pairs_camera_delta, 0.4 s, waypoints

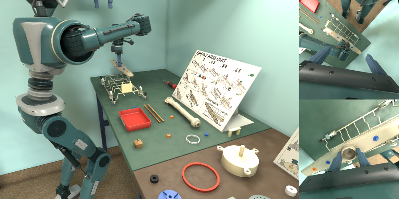R -194 -233 1238, 0 91 42, 15 42 -90, 44. L -254 -516 1053, -2 90 43, -76 -29 59, 110. Base. Camera 466, 0 -91 -42

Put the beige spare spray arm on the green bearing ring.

R: position x=-16 y=+9 z=-2 rotation rx=+0.2 ry=+11.8 rz=+5.3 grip=-10 | L: position x=+0 y=+0 z=+0 | base forward=+0 left=+0 turn_left=+0.0
